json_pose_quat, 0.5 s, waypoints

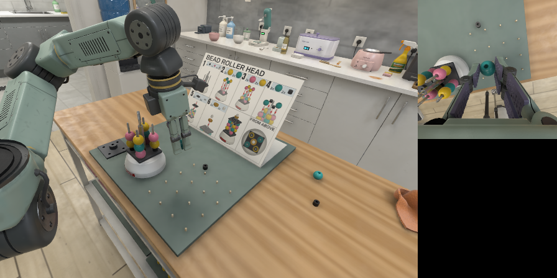R 543 -67 177, 16 -4 -99, -40 -91 -3, 27. Base. Camera 241 -349 470, 69 44 -57, 57 -82 6
{"arm": {"position": [0.543, -0.067, 0.177], "rotation": [0.003, 0.975, -0.207, 0.083], "gripper": 0.027}, "base": [0.000, 0.000, 0.000]}

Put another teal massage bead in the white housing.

{"arm": {"position": [0.532, 0.049, 0.252], "rotation": [0.049, 0.871, -0.427, 0.237], "gripper": 0.022}}
